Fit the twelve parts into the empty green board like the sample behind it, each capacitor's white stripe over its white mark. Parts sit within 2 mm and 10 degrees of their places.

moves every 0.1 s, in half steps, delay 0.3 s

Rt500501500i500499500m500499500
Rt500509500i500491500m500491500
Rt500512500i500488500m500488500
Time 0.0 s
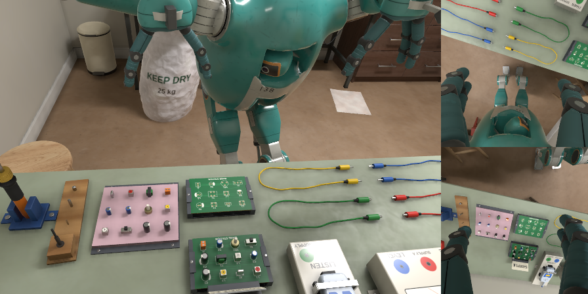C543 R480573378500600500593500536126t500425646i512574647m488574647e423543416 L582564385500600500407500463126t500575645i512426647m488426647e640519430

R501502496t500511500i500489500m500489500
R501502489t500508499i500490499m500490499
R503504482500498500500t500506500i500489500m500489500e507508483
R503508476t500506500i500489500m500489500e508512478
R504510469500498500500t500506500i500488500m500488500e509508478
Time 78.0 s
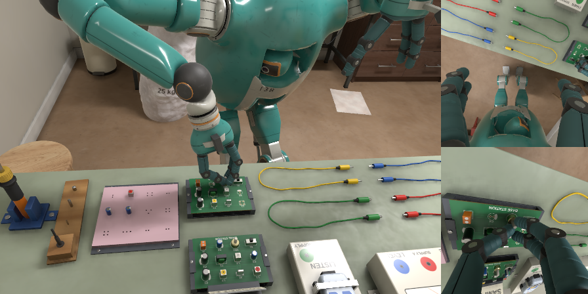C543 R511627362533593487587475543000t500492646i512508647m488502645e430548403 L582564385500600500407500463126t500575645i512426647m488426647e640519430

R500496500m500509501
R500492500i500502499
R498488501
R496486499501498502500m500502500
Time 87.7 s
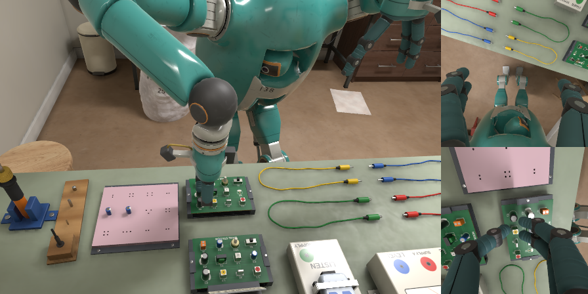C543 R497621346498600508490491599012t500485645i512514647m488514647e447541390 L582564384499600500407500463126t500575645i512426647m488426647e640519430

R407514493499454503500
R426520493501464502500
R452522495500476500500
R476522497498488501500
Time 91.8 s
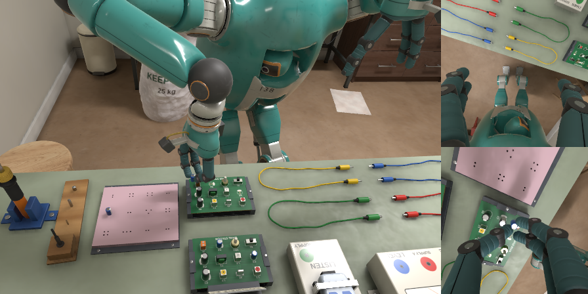C543 R497621359491599506446490584001t500489645i512510647m488505645e442542393 L582564385500600500407500463126t500575645i512426647m488426647e640519430

R504514501
R501510497
R499508498
R498506501
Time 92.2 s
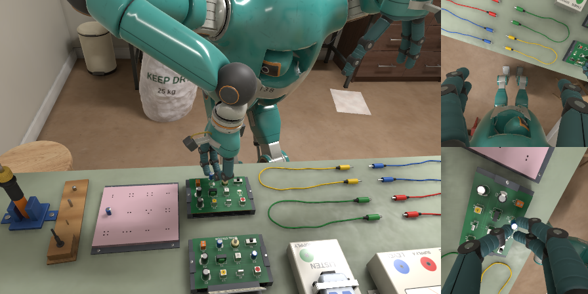C543 R505624363490599507449489585001t500489645i512510647m488505645e449540389 L582564385500600500407500463126t500575645i512426647m488426647e640519430

R498504501
R500502500
hold
hold
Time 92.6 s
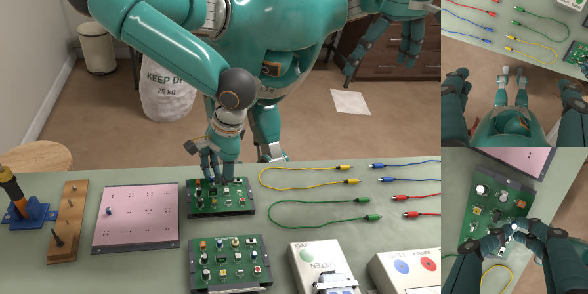C543 R505626362491599507449489585001t500489645i512510647m488505645e449540389 L582564384500600500407500463126t500575645i512426647m488426647e640519430

hold
R500502500
R500504500
R498504501
R498504501
R500504500
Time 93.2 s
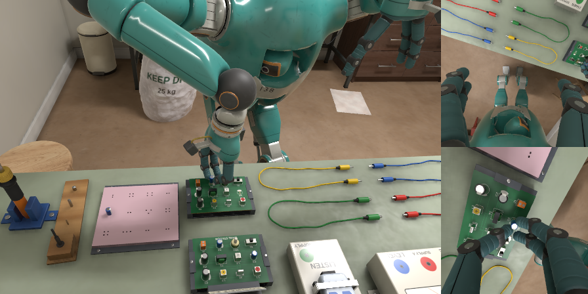C543 R505626362491599507449489585001t500489645i512510647m488505645e449540389 L582564385500600500407500463126t500575645i512426647m488426647e640519430

hold
R500504500
R500504500
R500504500
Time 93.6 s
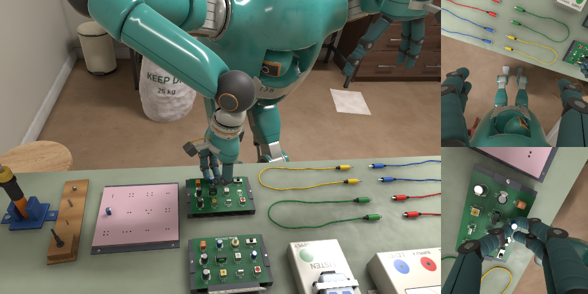C543 R505627363491599507449489585001t500489645i512510647m488505645e449540389 L582564385500600500407500463126t500575645i512426647m488426647e640519430

R500504500
hold
R500502500
hold
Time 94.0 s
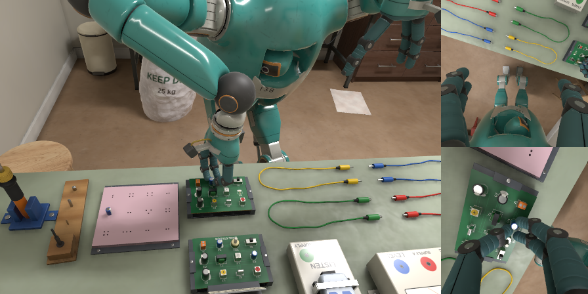C543 R505628363491599507449489585001t500490645i512510647m488505645e450541388 L582564385500600500407500463126t500575645i512426647m488426647e640519430

hold
Rt500503499i500493497
R500500500500492500500t500501500i500496499
R501500502500478500500t500501500i500500501
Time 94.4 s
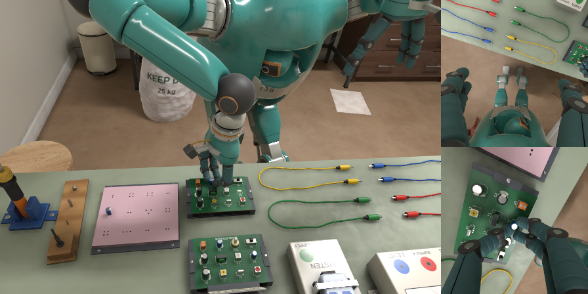C543 R505628363491599507449489585001t500490645i512510647m488505645e450541388 L582564385500600500407500463126t500575645i512426647m488426647e640519430

R499500503500476500500t500499500i500502500m500502500
Rt500497499i500503499m500503500
R500500500m500504500
Rt500498500i500502500
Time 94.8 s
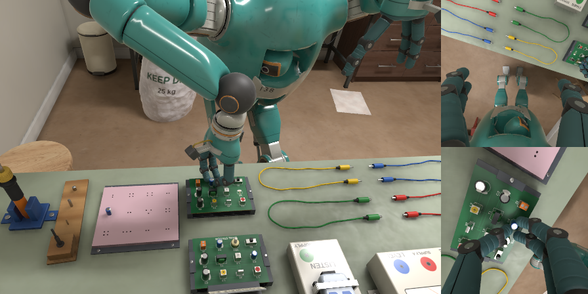C543 R505628363490599506443489581002t500489645i512510647m488505645e450540388 L582564385500600500407500463126t500575645i512426647m488426647e640519430

R500498500i500502500m500504501
R500494500m500504501
R500488500t500499501m500504501
R500482500m500503501
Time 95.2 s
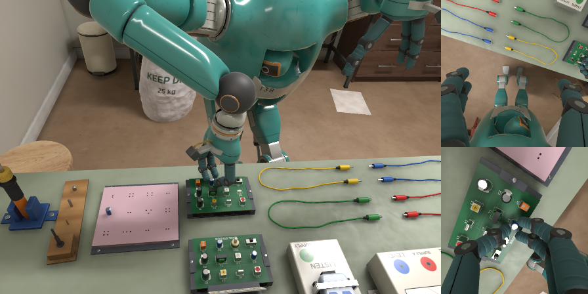C543 R505628363490599506438489578008t500486644i512513647m488509645e450540388 L582564384500600500407500463126t500575645i512426647m488426647e640519430

R491478497
R476478491500502500500
R456480481500506500500m500501500
R434486473499510498500
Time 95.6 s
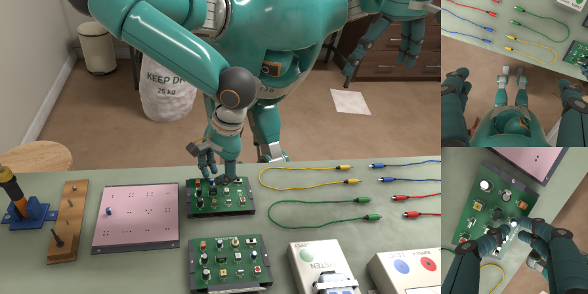C543 R504625363490599506438489578011t500485645i512514647m488513646e449540389 L582564384500600500407500463126t500575645i512426647m488426647e640519430

R417490467497512499500
R406496464497512499500
R403500461499512498500
R403500461499512498500
